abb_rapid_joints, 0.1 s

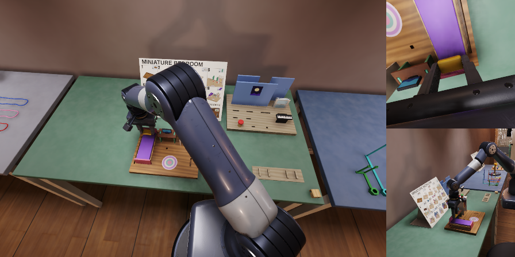R joints -46 61 62 0 58 47, 452 412 101, -1 -1 -100, 1 100 -1, 41. Torso joints 573. Base. Head 5 55. Camera 13 162 787, 57 5 -82, 10 -100 0
MoveAbsJ [-46.3,60.8,61.9,0.3,57.9,46.7], vmax, fine, tool0;
g_MoveTo 40.9;
Set_torso [572.6];
Set_base [0.0,0.0,0.0];
Set_head [5.5,55.2];

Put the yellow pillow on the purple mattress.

MoveAbsJ [-46.0,63.4,60.4,0.3,56.2,46.0], vmax, fine, tool0;
g_MoveTo 31.4;
Set_base [0.1,0.0,0.0];
